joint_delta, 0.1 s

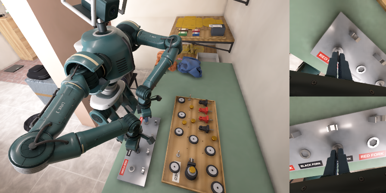R joints 91 81 -125 136 -115 67 -125, 263 -303 53, -1 0 -100, 10 -100 0, 5. L joints 91 -15 -115 98 -92 64 -37, 253 -124 54, -1 0 -100, 50 -87 0, 5. Torso joints 419. Base. Camera 451 -583 703, -28 67 -68, 94 32 -7

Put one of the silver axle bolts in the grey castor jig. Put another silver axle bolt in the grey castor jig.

R499500499500498499501515 L500501499501499499500515
